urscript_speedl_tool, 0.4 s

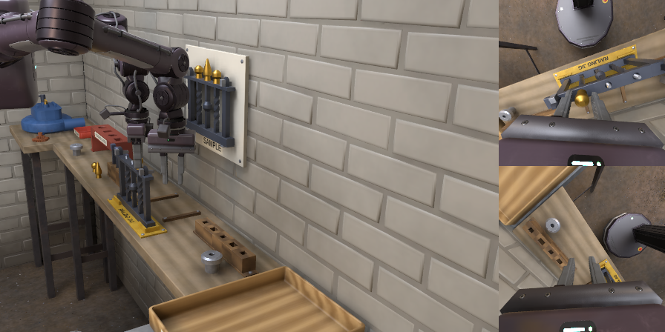R -179 418 1155, -1 100 1, -100 -1 -3, 26. L -311 447 1370, -1 100 0, -13 0 99, 36. Base. Camera 1458, 1 31 95, 100 -3 0

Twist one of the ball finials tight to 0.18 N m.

speedl(in_tool([0.000, 0.000, 0.000, 0.00, 0.00, 0.00]), a=5) # right
rq_move(195) # right
speedl(in_tool([0.001, -0.001, 0.000, 0.00, 0.00, -0.01]), a=5) # left
rq_move(216) # left
set_base([0.000, 0.000, 0.000])
